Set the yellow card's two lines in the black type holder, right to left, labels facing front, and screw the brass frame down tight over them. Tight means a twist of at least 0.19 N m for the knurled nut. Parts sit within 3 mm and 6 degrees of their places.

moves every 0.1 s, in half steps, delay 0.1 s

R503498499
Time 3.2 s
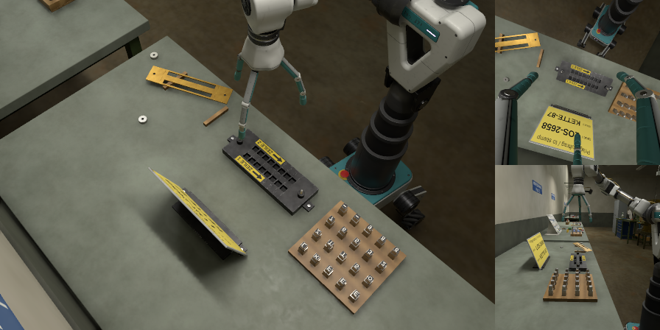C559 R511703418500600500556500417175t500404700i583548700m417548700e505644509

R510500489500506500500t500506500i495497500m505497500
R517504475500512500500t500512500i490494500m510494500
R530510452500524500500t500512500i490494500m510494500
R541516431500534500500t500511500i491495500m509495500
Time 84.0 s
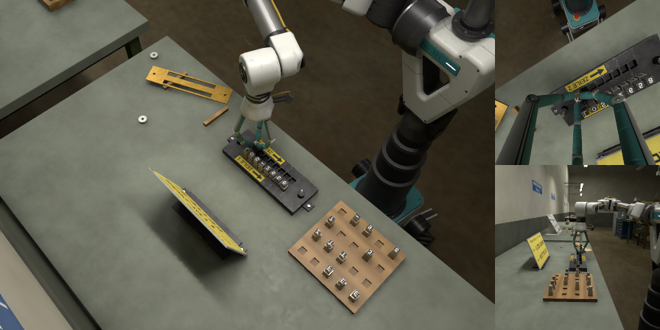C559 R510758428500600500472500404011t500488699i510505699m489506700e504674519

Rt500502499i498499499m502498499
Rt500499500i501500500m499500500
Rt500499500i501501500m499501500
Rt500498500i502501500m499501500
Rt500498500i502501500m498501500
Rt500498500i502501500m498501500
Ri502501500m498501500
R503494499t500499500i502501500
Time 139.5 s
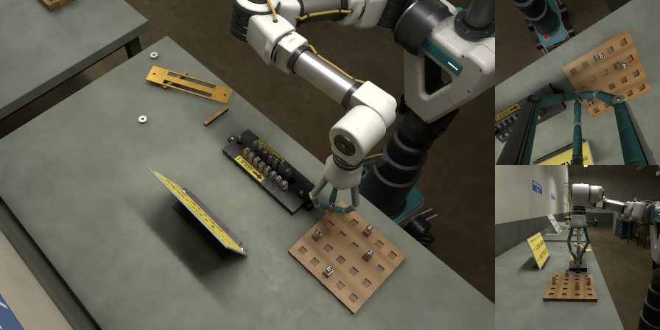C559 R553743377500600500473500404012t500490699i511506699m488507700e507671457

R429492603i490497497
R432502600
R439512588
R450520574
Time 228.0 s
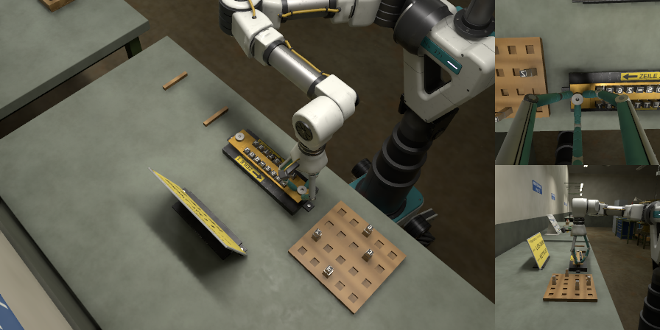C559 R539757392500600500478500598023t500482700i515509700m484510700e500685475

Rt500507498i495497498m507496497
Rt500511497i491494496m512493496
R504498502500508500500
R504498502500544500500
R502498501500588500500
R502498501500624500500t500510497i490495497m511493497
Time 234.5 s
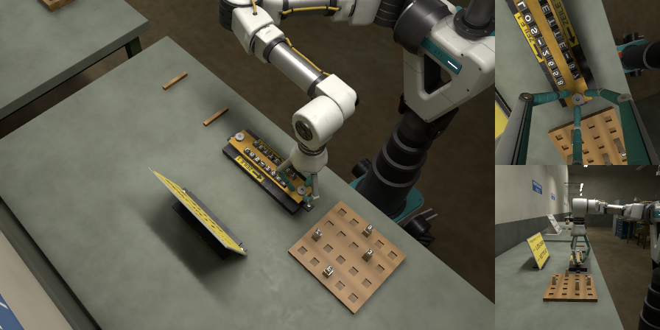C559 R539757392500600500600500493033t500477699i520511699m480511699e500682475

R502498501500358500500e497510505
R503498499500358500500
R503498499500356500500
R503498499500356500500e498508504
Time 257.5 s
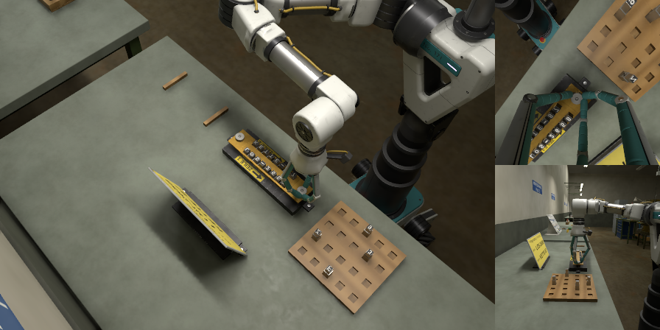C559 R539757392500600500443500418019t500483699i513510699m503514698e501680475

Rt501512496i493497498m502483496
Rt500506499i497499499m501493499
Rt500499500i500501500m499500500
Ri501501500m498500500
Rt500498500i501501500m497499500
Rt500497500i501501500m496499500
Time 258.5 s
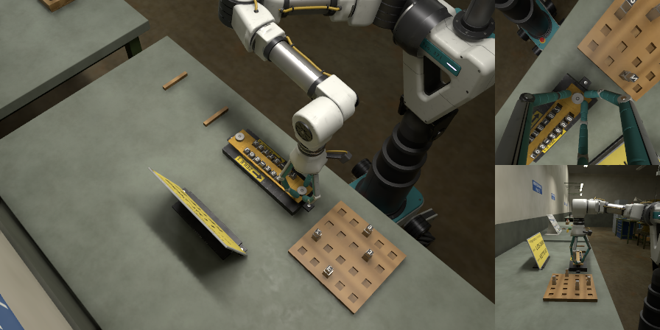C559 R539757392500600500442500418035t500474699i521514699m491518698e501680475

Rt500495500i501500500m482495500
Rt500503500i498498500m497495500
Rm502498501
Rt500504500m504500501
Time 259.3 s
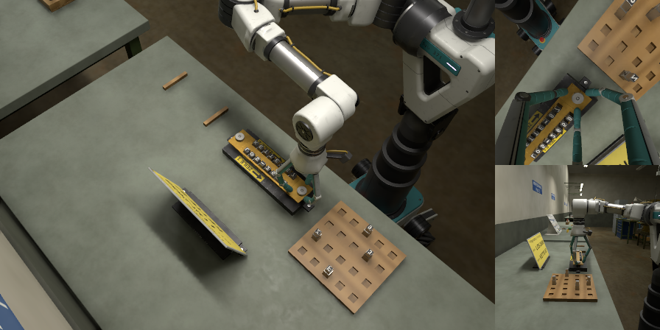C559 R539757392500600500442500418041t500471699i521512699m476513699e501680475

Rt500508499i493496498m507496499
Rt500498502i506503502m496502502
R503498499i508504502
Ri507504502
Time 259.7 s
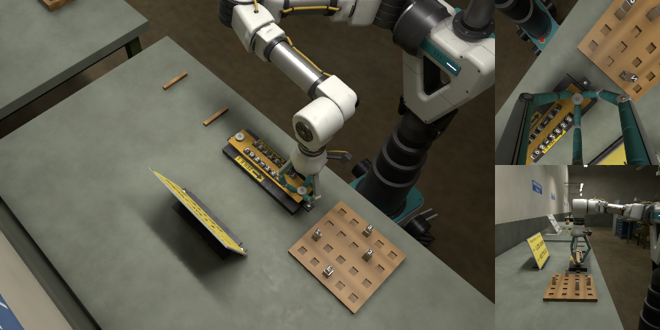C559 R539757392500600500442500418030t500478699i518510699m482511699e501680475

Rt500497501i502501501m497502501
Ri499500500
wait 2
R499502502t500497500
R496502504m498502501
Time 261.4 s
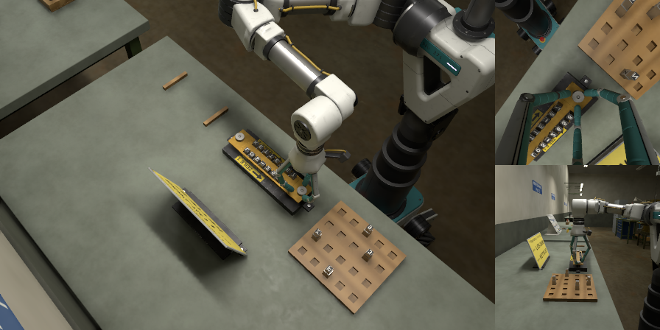C559 R538757392500600500442500418029t500480699i519511700m482510699e500680475

Rt500505500
Rt500505500m504498500
Rt500500501m503498500
Rt500499500m503498501
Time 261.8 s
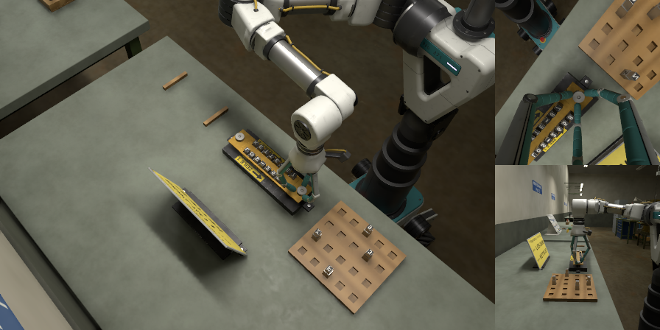C559 R538757393500600500442500418024t500483700i520511700m487508699e500680475

Rm503498501
Rm504498500
Rm505498500
Rt500505499i493497498m505497498
Rt500515495i481490493m517491493
Rt500524491i469483487m528484486
Rt500526490i465480484m532482484
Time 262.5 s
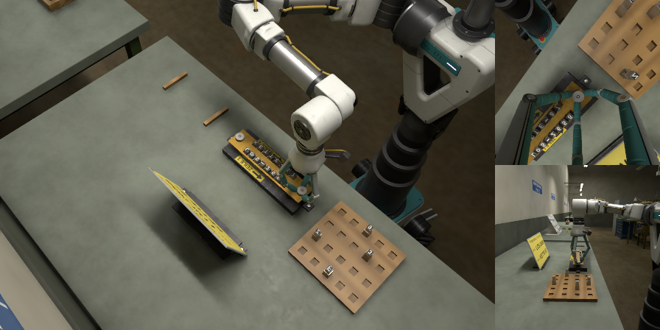C559 R538757392500600500442500418021t500483699i520511700m490505699e500680475

R504500500500506500500i464480483
R504500500500516500500m530483484
R504500500500526500500i464482484
R504500500500532500500t500524491
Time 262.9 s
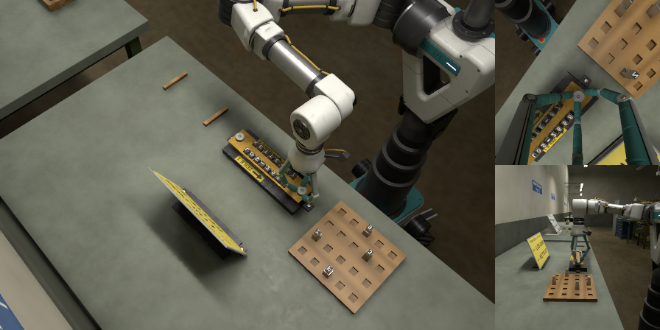C559 R538757393500600499439500421020t500484699i521510700m492506699e500680476

R505500498502534501500e500494500
R505500498502534501500i462485484m528481485
R505500498502534501500
R504500500502534501500i460488484m527479485
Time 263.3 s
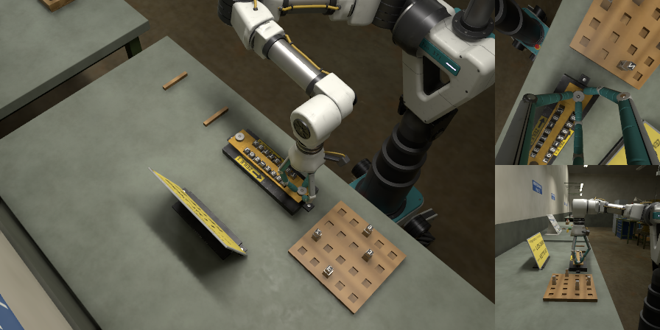C559 R538757393500600499426500433021t500484699i523507700m493508699e500679476

R505500498502534501500i458490484m527478485
R505500498502534501500i457492483m526476484
R505500498500534500500t501523491i456494483m525475484
R505500498500536500500t501523491i455496483m525474484
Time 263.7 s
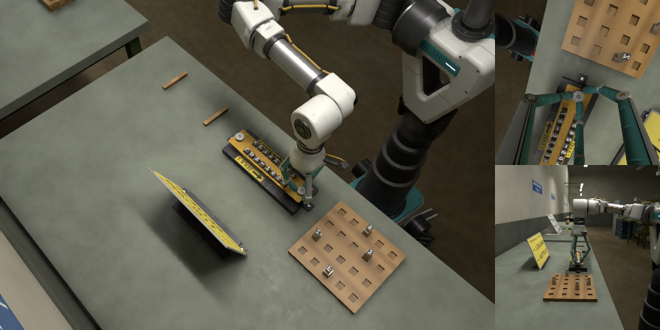C559 R538757393500600500416500445022t500485698i524505700m493509699e500679476

R503500499500530500500t501522492i454497483m525473484
R503500499502520501500t501522492i453499483m525472484
R501500498t501521492i452501483m525470484
Rt501521492i451503482m524469483
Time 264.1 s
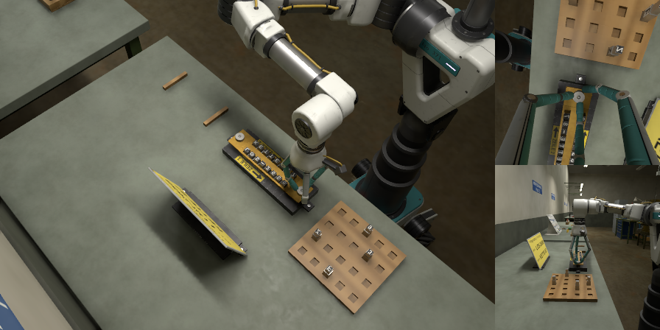C559 R539757393500600499409500459022t500486698i524504700m492510699e500679476

hold
Rt501520492m524468483
Rt501515495i462497487m522481489
Rt500505498i488499497m507492497
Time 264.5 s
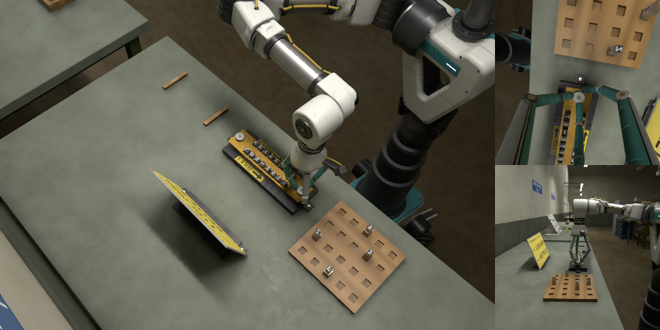C559 R539757393500600500408500460021t500486698i524504700m488503699e501679476

Rt500499500i501499500m502505500
Rt500498500i502500500m501505500
Rt500498500i502501500m500506500
Rt500498500i502502500m500506501
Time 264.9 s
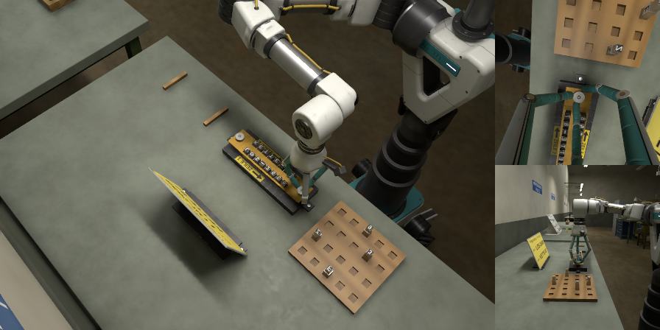C559 R539757393500600500408500461024t500484698i525503700m488504698e501679476

Rt500495500i503504500m496509501
Rt500493501i499506500m490509501
R503500499t500495501i496506500m488508501
Rt500498501i495504500m488504501
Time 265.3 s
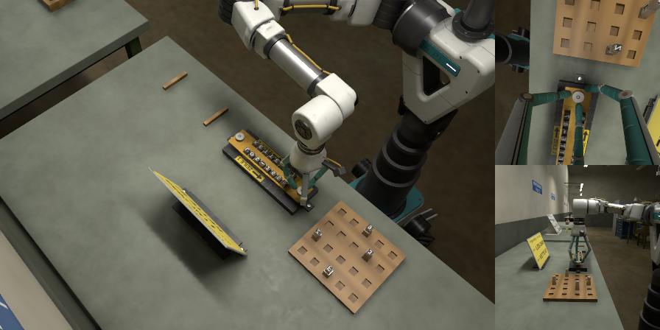C559 R538757393500600500408500461036t500476699i527509700m484513699e501678476

Rt500499501i494504500m491502501
Rt500502499i491501498m502495499
Rt500508498i484496496m514490497
Rt500514496i476492493m522486494
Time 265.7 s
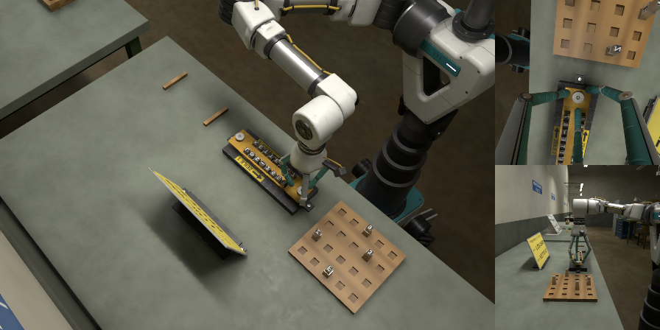C559 R539757392500600500408500461038t500477698i526510700m478513698e501678476

Rt500496502i496503500m497502502
Rt500492502i497506500m491506503
Rt500491502m489506503
R499496502t500493502i495507500
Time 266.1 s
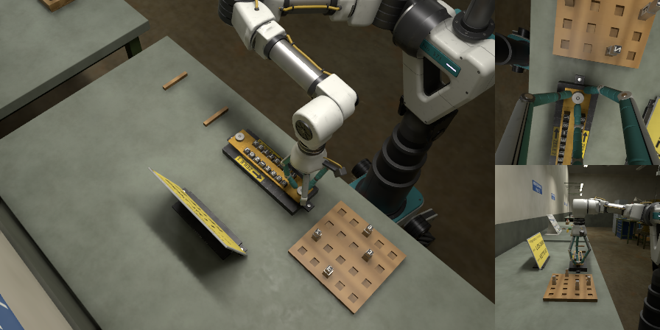C559 R539757392500600500408500461033t500478699i525508700m483510699e500678476

R499488502i493506499m494503501
R501482503i492506499
R502478501t500501500i497501500m501500500
R504480500t500503499i502497501m503498500
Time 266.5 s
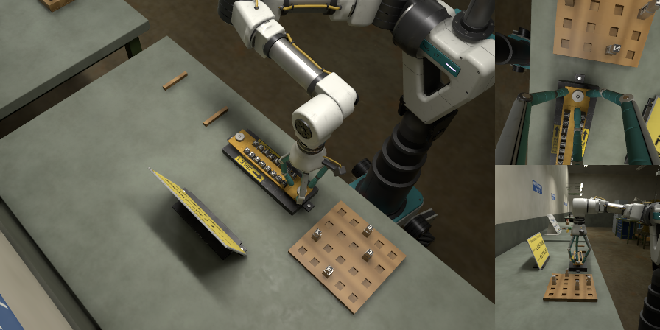C559 R538756393500600500408500461042t500472701i519516699m475514700e501677476

hold
Ri502498500
hold
hold
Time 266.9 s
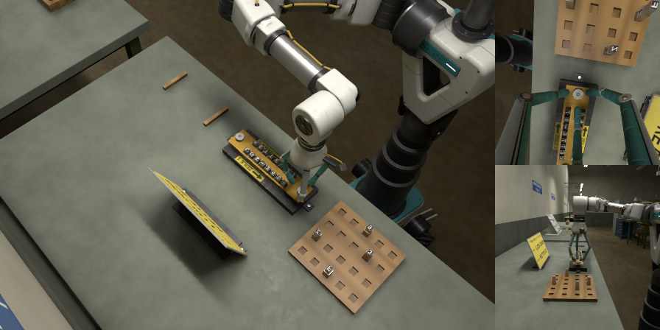C559 R538754393500600500408500461038t500474700i522513700m478512700e501677476

hold
R494486508
R483474521e497484537
R461472543
R441478565
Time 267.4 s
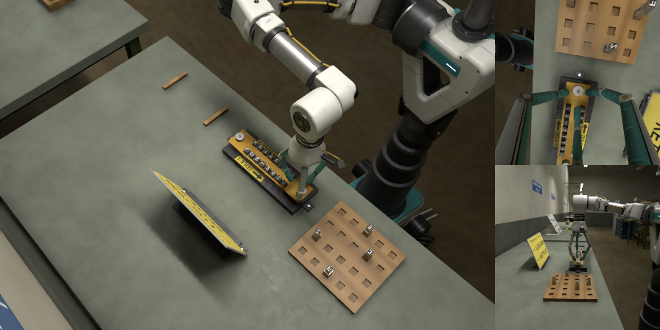C559 R536751395500600500408500461038t500474700i522513700m478512700e501675480

R422490582
R410494592
R408496595
R410498596
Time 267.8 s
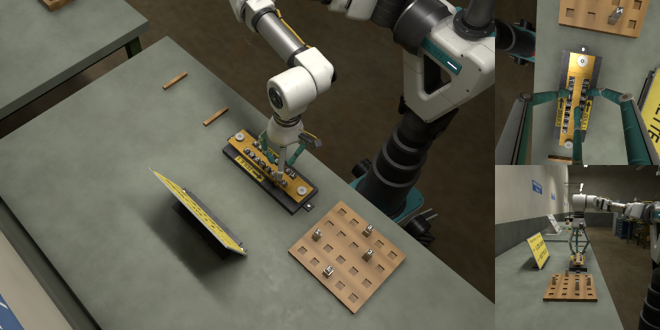C559 R521750410500600500408500461038t500474700i522513700m478512700e500677499

R410498596
R411500594e520512608
R419502587
R429506576
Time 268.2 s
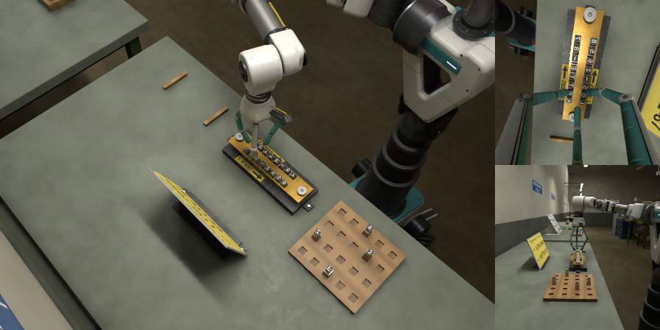C559 R506750425500600500408500461038t500474700i522513700m478512700e503679517

R448516555
R466528537
R484536519
R495534506
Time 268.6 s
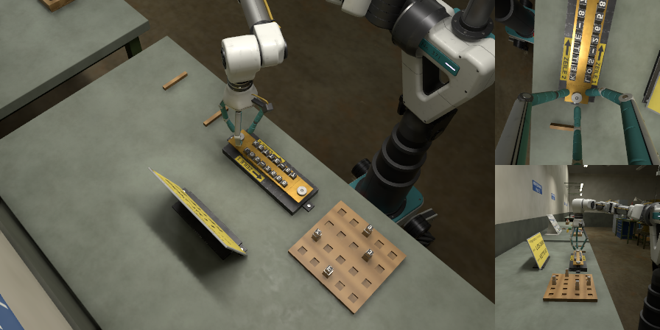C559 R499754433500600500408500461038t500474700i522513700m478512700e505682524

R500522500
hold
R503502499
hold
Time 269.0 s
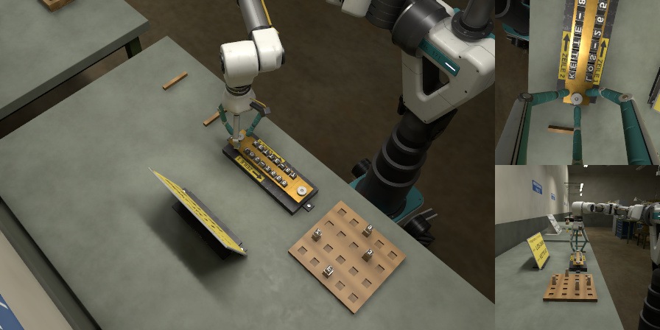C559 R498757433500600500408500461038t500475700i522513699m478512700e504683525

Rt500501500
hold
R503500504
R503502508
R502502510
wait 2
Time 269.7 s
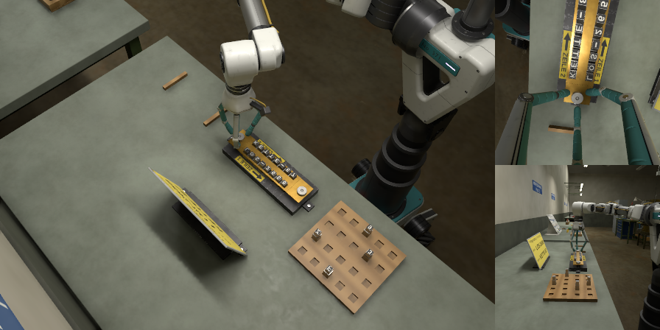C559 R498757434500600500408500461038t500476699i523513699m478512700e505684526

Rt500499500i498500500
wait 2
Rt500504500i496498500m505497499
hold
Rt500505500i496498500m505497500
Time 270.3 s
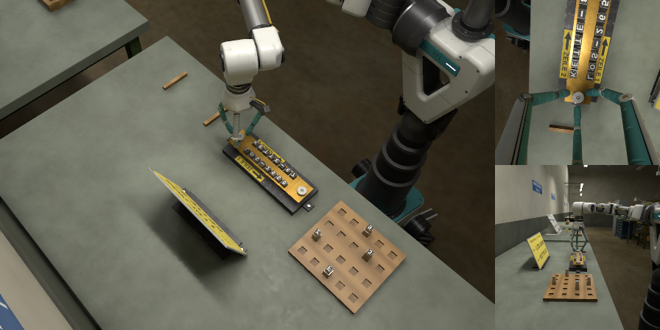C559 R498757434500600500408500461031t500478699i520511699m482510699e505684526

Rt500505500i496498500m504498500
Ri496498500m504498500
Rt500504500i496498500m504498500
R504502502t500499500i501500500m504498500
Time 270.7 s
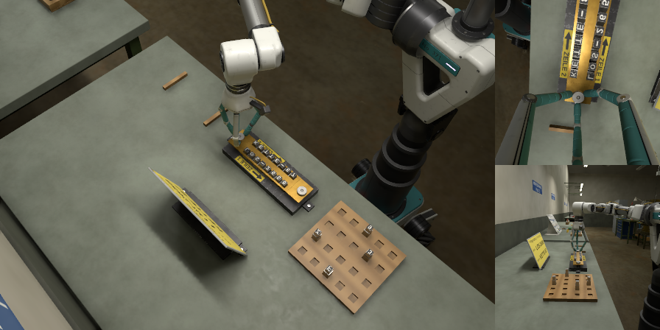C559 R498757434500600500408500461024t500482699i518510699m486508699e505684526

Rt500499500m504498500
Rt500501500i498499500m501499500
Rt500511497i486492496m512493495
Rt500521493i474485490m524486488
Rt500526490i467481485m533481483
R504500500500506500500
R504500500501516498500t500524490
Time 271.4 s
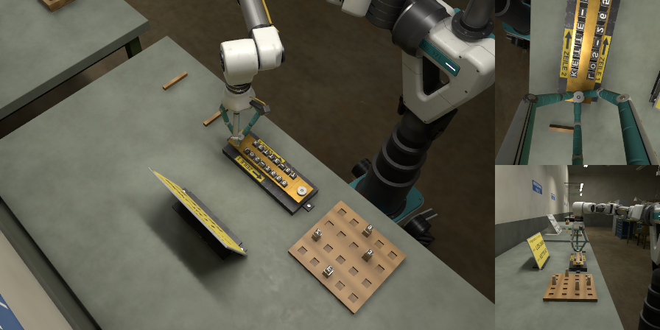C559 R498757435500600500408499462019t500485698i517510699m489507699e505684526

R504500500501524498500
R504500500501530498500t500523491i467482485m531481483
R505500498500532500500
R505500498500532500500i465484485m529479483
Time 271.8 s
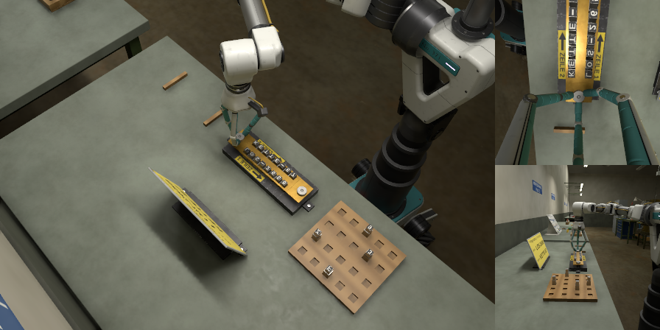C559 R498757435500600500403500476018t500485698i519508699m492507698e505684526

R505500498500532500500m526481485
R505500498500532500500i464486485e502494501
R506500496501532498500
R506500496501534498500i462488485m524479486
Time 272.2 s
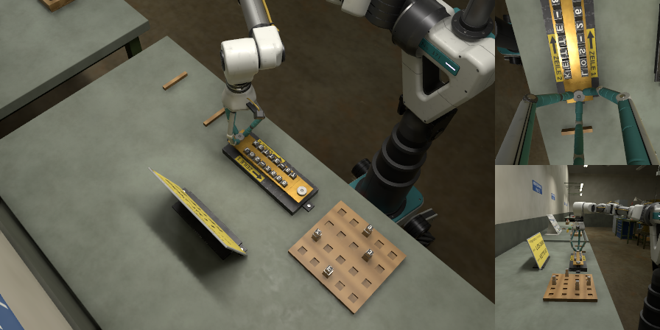C559 R498757435500600499400500490018t500485698i521507699m493508698e505684527

R504500496501534498500i460490485m522477486
R504500496502534501500
R504500497502528501500i460492485m523474486
hold
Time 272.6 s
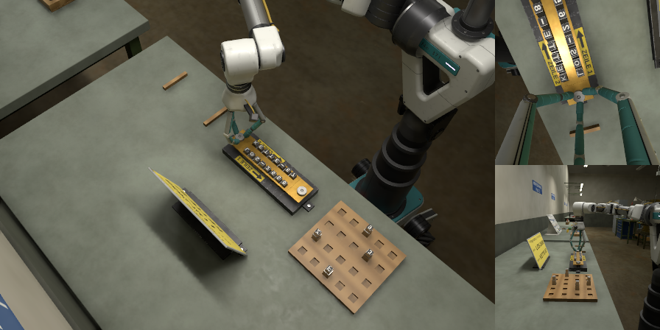C559 R499757435500600500400500508019t500485698i520505699m493510698e505683526

Ri459495484m521472485
hold
Rt501523491i458496484m521470485
hold
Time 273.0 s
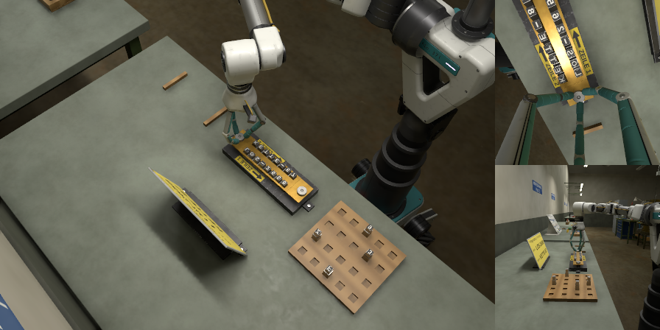C559 R499757435500600500401500513019t500485698i520506698m493510698e505683526

Rt501517494i470491489m519483490
Rt500506498i489499497m506492497
Rt500499500i501500500m499500500
Rt500499500i501501500m498500500
Rt500499500i501502500m498500500
Rt500498500i501502500m498501500
Rt500495500i504505501m492502501
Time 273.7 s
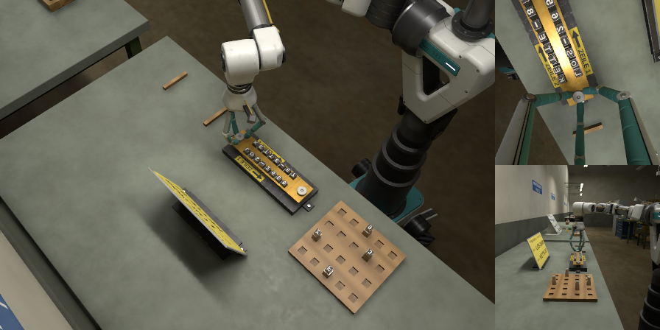C559 R499757435500600500401500514024t500483698i522505698m492512698e505683526

Rt500493501i504508501m486503501
Rt500492501i504510501m487502501
Rt500493501i504509501m494500500
Rt500494501i503507501m499499500
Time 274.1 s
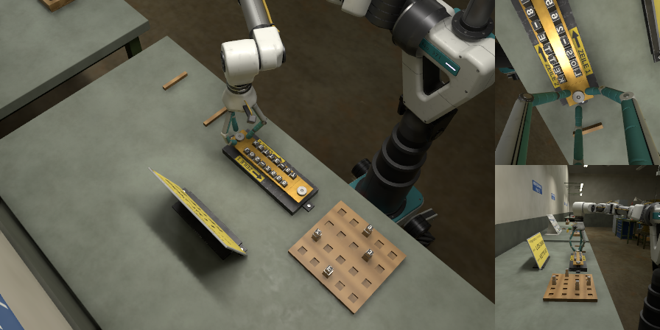C559 R499757435500600500401500514040t500476699i525513699m478514699e505683526

Rt500499501i498500501m501498500
Rt500501501i498498501
Ri497497500
Rt500502500i499498500m502499500
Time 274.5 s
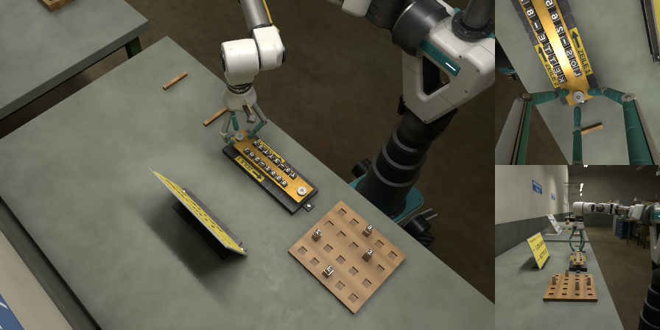C559 R499757435500600500401500514040t500474700i524515699m478512699e505683526

Rt500510497i489493497m511494497
Rt500517495i481489494m519489493
R504490500t500510497i487492496m512493496
R504468500t500489501i505503500m491506501
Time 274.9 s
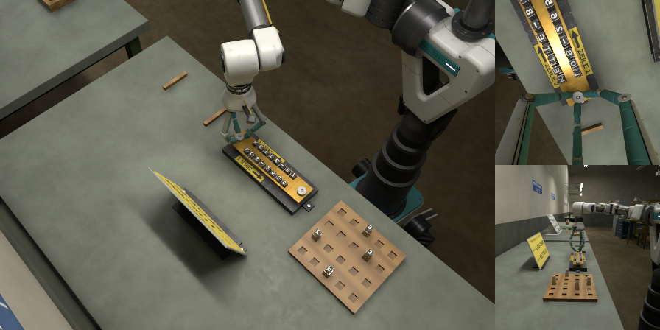C559 R499758435500600500401500514020t500483697i517510697m489506696e505683526

R504440500t500472502i522512502m473516503
R504408500t500467502i526515502m468519503
R503390499
R503378499e506454496
